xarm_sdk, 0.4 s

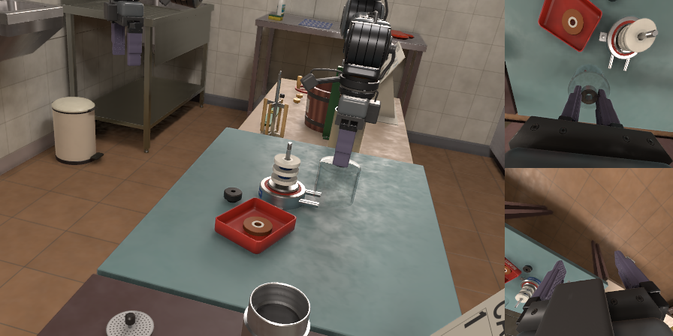R 370 -211 240, 0 0 -100, -50 -87 0, 94. L 414 348 163, 1 0 -100, -98 -18 -1, 29. Camera 1213 515 492, -83 -36 -43, -45 89 12
right.set_servo_cartesian([370.0, -211.4, 240.1, 179.9, -0.1, -29.8])
right.set_gripper_position(850)
left.set_servo_cartesian([414.1, 348.2, 163.4, -179.5, -0.1, -79.4])
left.set_gripper_position(261)

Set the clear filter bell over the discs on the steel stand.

right.set_servo_cartesian([370.2, -211.3, 240.2, 179.9, -0.2, -29.8])
left.set_servo_cartesian([386.5, 288.3, 236.5, -179.8, -0.1, -79.4])
left.set_gripper_position(0)
